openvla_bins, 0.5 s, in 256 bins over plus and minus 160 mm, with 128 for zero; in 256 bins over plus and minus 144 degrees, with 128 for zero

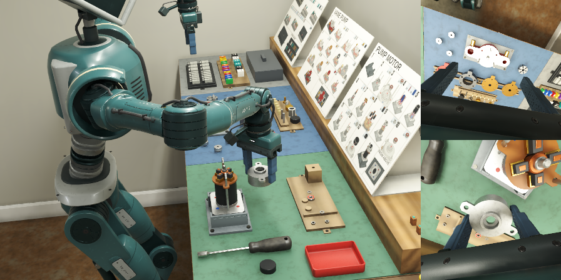R 130 87 1412, 9 89 45, -73 -25 64, 65. L -67 -325 1868, 8 89 45, -15 -43 89, 110. Base. Camera 845, -8 -89 -45

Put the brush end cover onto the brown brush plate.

72 85 106 128 127 127 141 128 128 128 128 128 128 255 128 128 128
